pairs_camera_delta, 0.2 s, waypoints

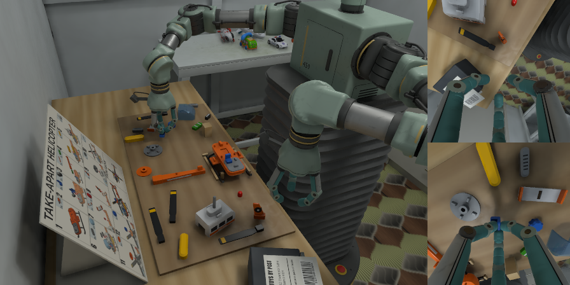R -176 -48 1144, -2 81 58, 54 -48 69, 4, tips 0 -10 147, 9 6 147, -8 5 146. L 177 118 746, -2 81 58, 21 -57 80, 38, tips 0 27 147, 23 -14 147, -23 -13 147. Base. Camera 686, 2 -81 -58

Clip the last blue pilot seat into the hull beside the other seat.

R: position x=+50 y=+4 z=-38 rotation rx=+0.1 ry=-4.0 rz=-3.0 grip=-4 thumb thumb_x=+0 thumb_y=+4 thumb_z=-2 index index_x=-6 index_y=-5 index_z=-3 middle middle_x=+4 middle_y=-2 middle_z=-2 | L: position x=+0 y=+0 z=+0 grip=+1 thumb thumb_x=+0 thumb_y=+0 thumb_z=+0 index index_x=+0 index_y=+0 index_z=+0 middle middle_x=+0 middle_y=+0 middle_z=+0 | base forward=+0 left=+0 turn_left=+0.0
